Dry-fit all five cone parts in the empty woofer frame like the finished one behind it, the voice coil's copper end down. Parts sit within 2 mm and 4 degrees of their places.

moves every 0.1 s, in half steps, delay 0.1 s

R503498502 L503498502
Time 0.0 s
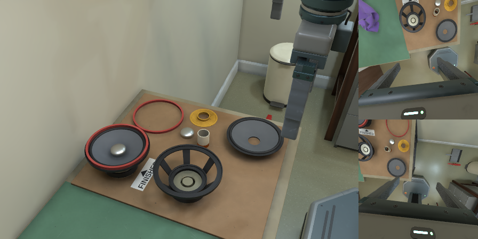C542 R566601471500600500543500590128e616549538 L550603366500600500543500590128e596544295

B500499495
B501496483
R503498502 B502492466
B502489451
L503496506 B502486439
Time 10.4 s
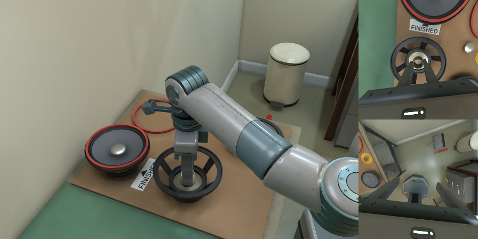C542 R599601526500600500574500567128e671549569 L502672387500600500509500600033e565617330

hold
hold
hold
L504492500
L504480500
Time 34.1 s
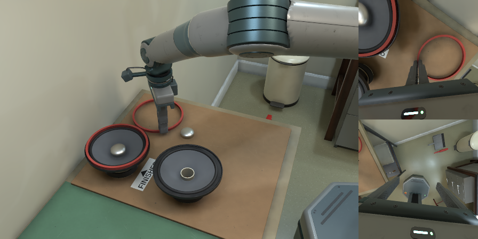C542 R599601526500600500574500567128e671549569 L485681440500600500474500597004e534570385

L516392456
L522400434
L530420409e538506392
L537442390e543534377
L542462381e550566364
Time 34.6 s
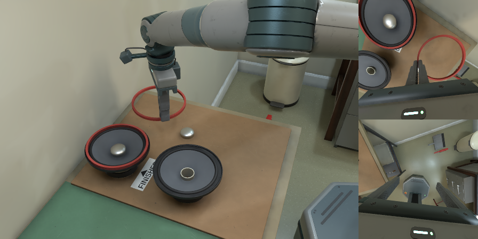C542 R599601526500600500574500567128e671549569 L487662431500600500474499597004e540565370

L542476381e549610369
L540482384e547650384
L538486392e549682406
L536488396e549690433
L540490389e553682453
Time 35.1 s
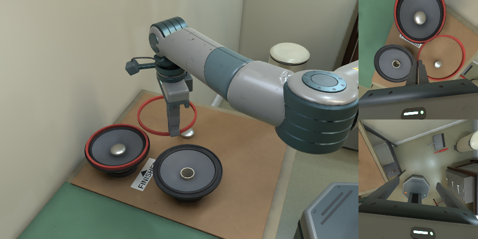C542 R599601526500600500574500567128e671549569 L494656408500600501475499597004e550589343

L544490375e559644458
L546494362e568600452
L548498359e573560443
L543506372e571530442
L536514391e565510445
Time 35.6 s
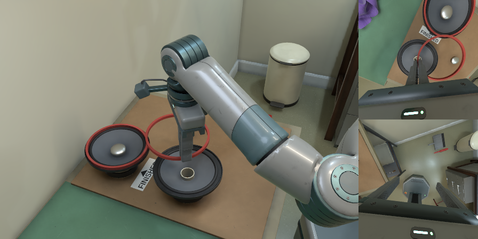C542 R599601526500600500574500567128e671549569 L502655385500600501475499597004e563619333

L526520420e550498458
L518524446e537494468
L510520471
L506514485
hold
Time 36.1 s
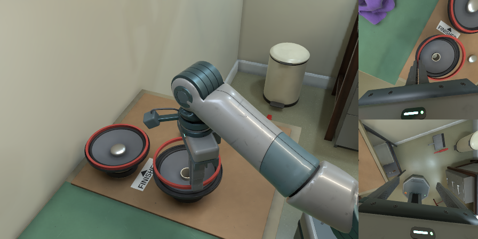C542 R599601526500600500574500567128e671549569 L507659369500600500474500597004e573620324

hold
hold
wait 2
L502504501
L502512501
L503516499
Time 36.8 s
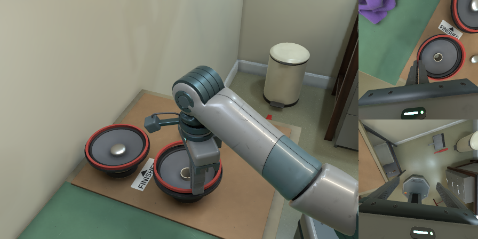C542 R599601526500600500574500567128e671549569 L507661369500600500474500597004e574621324

L503516499
L504512500
L504508500
hold
L503500499
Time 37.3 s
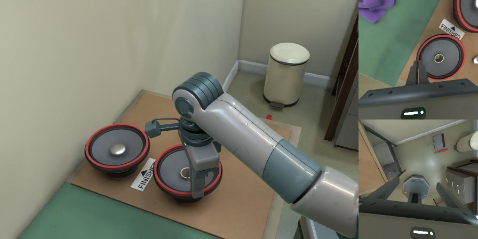C542 R599601526500600500574500567128e671549569 L507664369500600500474500597004e575622323

hold
hold
L503498499500500500514
hold
hold
hold
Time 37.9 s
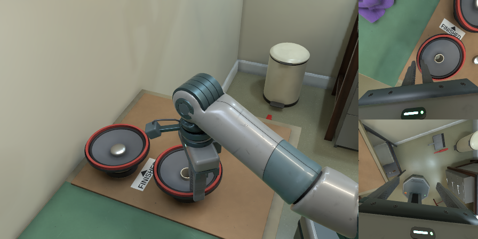C542 R599601526500600500574500567128e671549569 L507664369500600500474500597018e575622323

L502486501
L501470503
L501450514500500500506e481470505
L501436538e470448508
L499442569500500500516e455436518
L496460602
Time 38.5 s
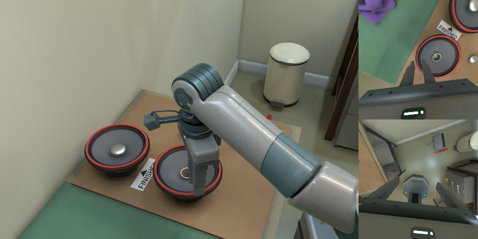C542 R599601526500600500574500567128e671549569 L507657372500600500474500597038e571616325

L496484625500500500515
L495502639
L495512643500500500507
L495518646
L495522646
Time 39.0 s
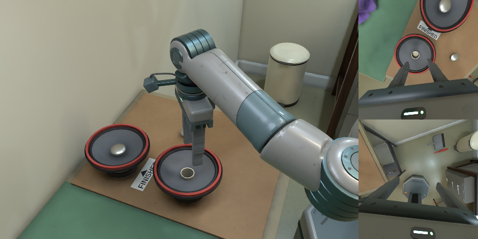C542 R599601526500600500574500567128e671549569 L505655394500600499474501597062e560605332

L494526645
L493534642e430404598
L493542638e434398612
L495552622e443404613
L495556599503500502500e453420607
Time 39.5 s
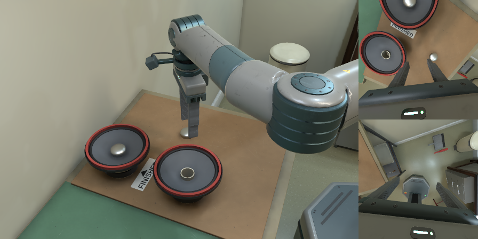C542 R599601526500600500574500567128e671549569 L504661423501600499475502597062e546586350

L497556572e465440591
L499550546e476466565
L501538526e485484542
L500524512e490496524
L501512505
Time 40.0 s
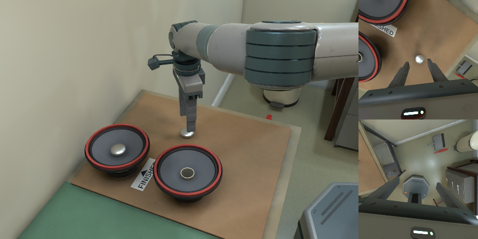C542 R599601526500600500574500567128e671549569 L503672437500600499475501597062e539574366

L502504501
hold
hold
L503498499
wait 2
L503512499e496492514
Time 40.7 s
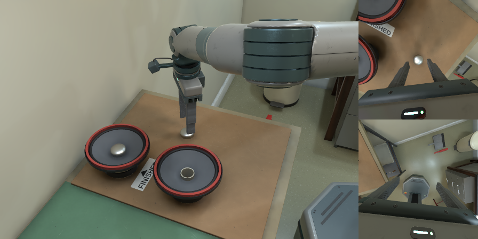C542 R599601526500600500574500567128e671549569 L503674438500600500475500597062e538574367

L501526498e493490524
L501538498e491488532
L500540500500500500488e490498529
L503534499
L503526499
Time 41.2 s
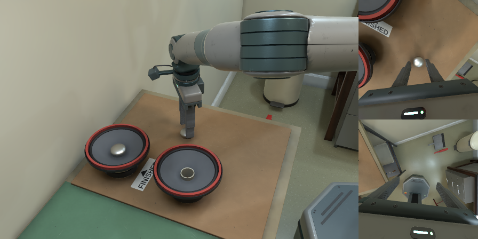C542 R599601526500600500574500567128e671549569 L502680438500600500475500597050e537573371

hold
hold
hold
L503498499500500500488
hold
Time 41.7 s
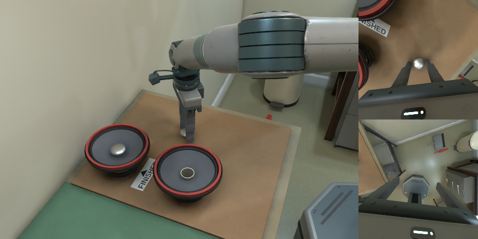C542 R599601526500600500574500567128e671549569 L502683438500600500475500597050e537574372

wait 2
L503498499500500500497
hold
L503498499499500502497
L503498499499500502497
L503498499500500500497
L503498499500500500500
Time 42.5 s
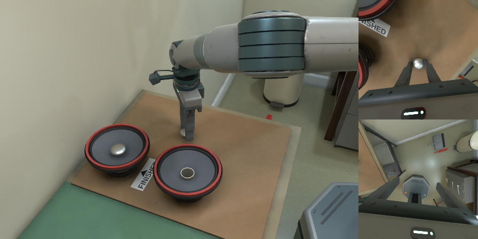C542 R599601526500600500574500567128e671549569 L502683438500600500475500597041e537574372

L503498499500500500497
L503488499
L503472499
L502446489500500500497
L503420476500500500497
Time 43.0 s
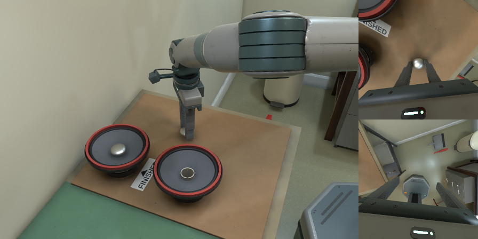C542 R599601526500600500574500567128e671549569 L502681438500600500475500597041e537573371

L503404451
L504402426
L502412402e546554390
L504428384
L501440373
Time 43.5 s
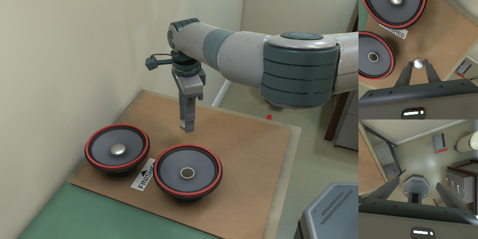C542 R599601526500600500574500567128e671549569 L502664426500600501475499597041e544575356

L502454367
L503466365
L505482366
L505502378e553618462
L506522399496500500497e544570468
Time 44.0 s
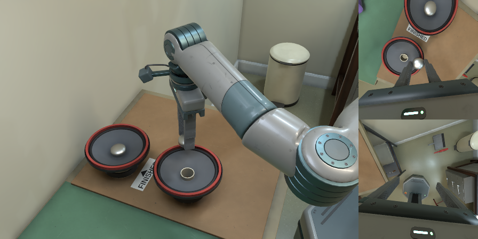C542 R599601526500600500574500567128e671549569 L502656400500600502475498597041e555607337

L505534424496500500497e536532470
L503536451496500500497e525510478
L503532472497498501497e516502484
L501520487
L503512495
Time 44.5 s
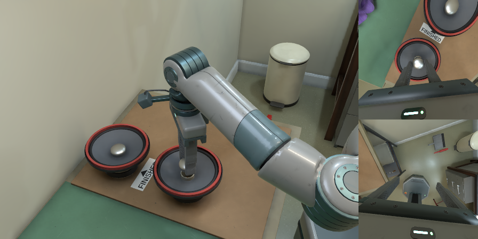C542 R599601526500600500574500567128e671549569 L502663387500600500474500597041e563617332

hold
hold
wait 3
L502506501
L502516501
L500520500
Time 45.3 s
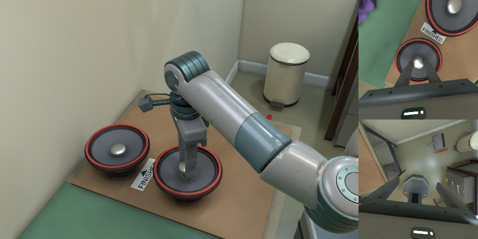C542 R599601526500600500574500567128e671549569 L502664387500600500474500597041e563617331

L501520498
L503516499
L503512499
hold
L503504499
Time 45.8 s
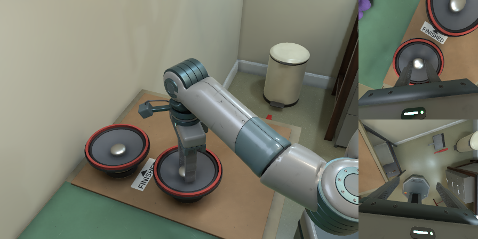C542 R599601526500600500574500567128e671549569 L502668387500600500474500597041e564618331

hold
hold
hold
L503502499500500500510
L503502499500500500508
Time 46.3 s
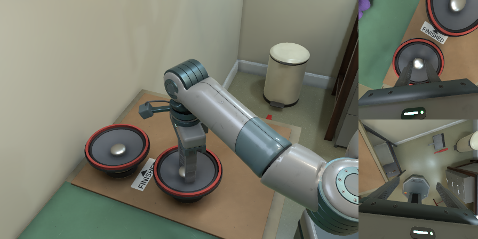C542 R599601526500600500574500567128e671549569 L502668387500600500474500597041e564618331

hold
hold
L503496499
L503488499
L504480500500500500495
L503472502
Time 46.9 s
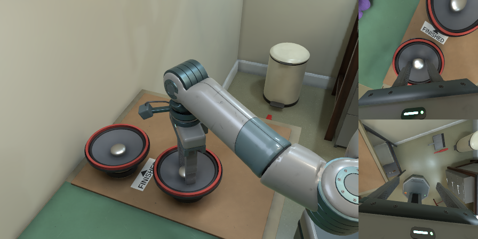C542 R599601526500600500574500567128e671549569 L502668387500600500474500597049e564618331

L503470502
L503476499
L503486499
hold
L502496501500502500474
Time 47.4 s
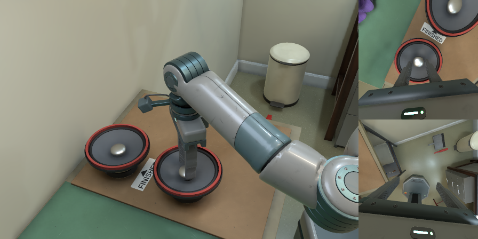C542 R599601526500600500574500567128e671549569 L502664387500600500474500597044e563617332

hold
L503496499
L503496499
hold
L503500499
L503506499
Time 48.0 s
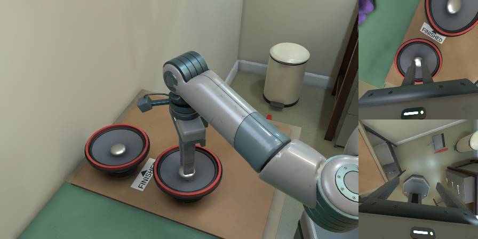C542 R599601526500600500574500567128e671549569 L502664387500600500475500597018e563617332

L503510499
L503512499
L503512499
L504514500
L503518499
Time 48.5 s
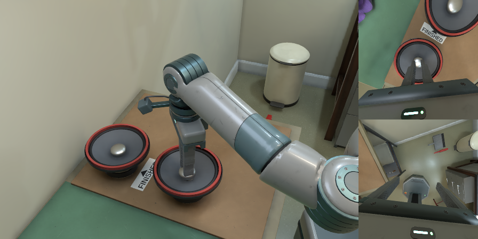C542 R599601526500600500574500567128e671549569 L502666387500600500475500597018e563617332

L503518499
hold
hold
hold
L503498499
L503480499500498500540
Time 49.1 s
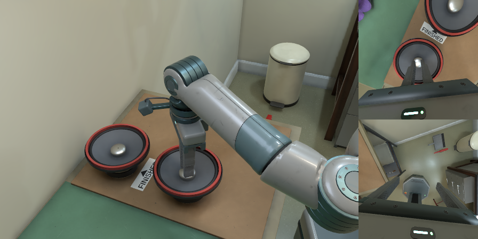C542 R599601526500600500574500567128e671549569 L502667387500600500475500597018e563617332

L505446499500498500540
L509412501502500501540e487460502
L519386504502500501540e485450503
L526382506500500500537
L531392507
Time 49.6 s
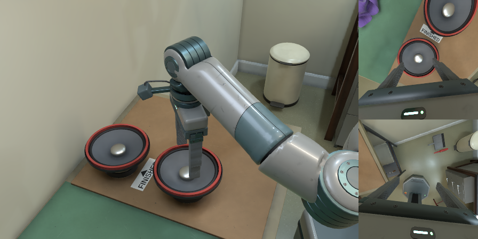C542 R599601526500600500574500567128e671549569 L503654388500600500474500597109e562613332

L529406506e488466505
L524426503e493464500
L520446502e493460500
L515464502e497468498
L510480503
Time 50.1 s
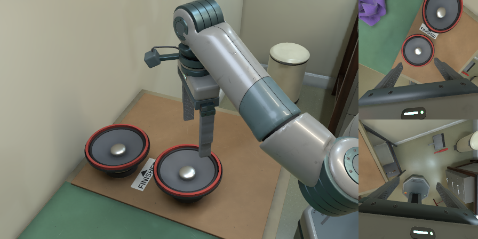C542 R599601526500600500574500567128e671549569 L507638388500600500474500597110e560607332

hold
hold
hold
hold
hold
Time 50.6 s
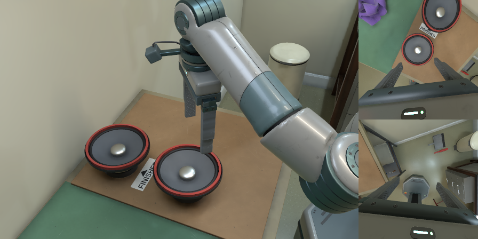C542 R599601526500600500574500567128e671549569 L508636389500600500474500597110e560604332

hold
hold
hold
hold
hold
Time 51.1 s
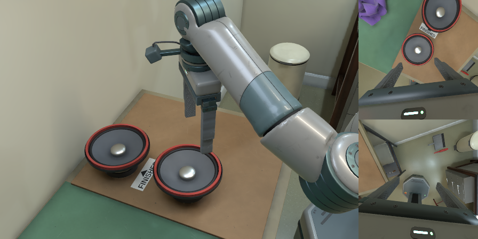C542 R599601526500600500574500567128e671549569 L508636389500600500474500597110e560604332

done
